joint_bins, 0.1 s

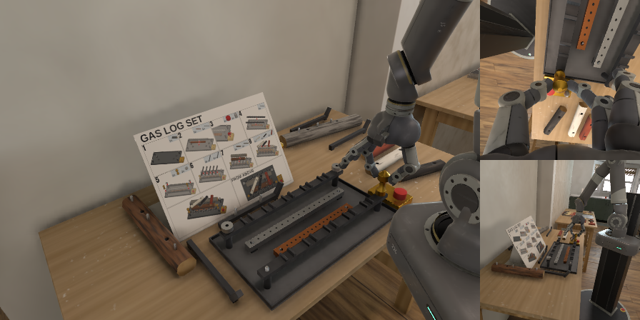R joints 76 9 -18 139 -4 38 -60, 45 -338 131, 1 1 -100, 65 -76 0, 23, tips 0 -24 175, 30 103 173, 0 22 177, -30 102 173. Torso joints 755. Base. Camera 425 351 644, -1 -84 -54, -100 5 -6

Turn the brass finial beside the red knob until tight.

122 128 122 128 129 128 167 15 128 128 128 128 127 128 128 128 128 128 127 128 128 128 128 128
